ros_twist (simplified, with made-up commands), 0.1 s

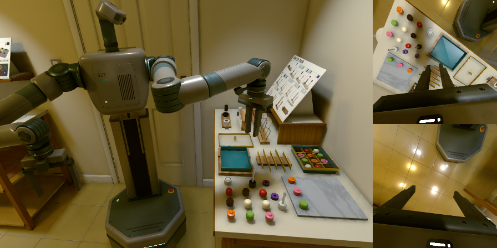R 465 -237 78, 0 0 -100, 0 100 0, 128. L 449 544 201, 0 0 -100, -91 -42 0, 28. Base. Camera 1152 160 635, -88 14 -45, 18 98 -6

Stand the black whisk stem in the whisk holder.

right_twist: {linear: {x: 0.000, y: 0.000, z: 0.000}, angular: {x: 0.00, y: 0.00, z: 0.00}}
right_gripper: {position: 0.128}
left_twist: {linear: {x: 0.063, y: -0.016, z: -0.047}, angular: {x: -0.01, y: 0.02, z: 0.68}}
left_gripper: {position: 0.028}
cmd_vel: {linear: {x: 0.000, y: 0.000}, angular: {z: 0.00}}
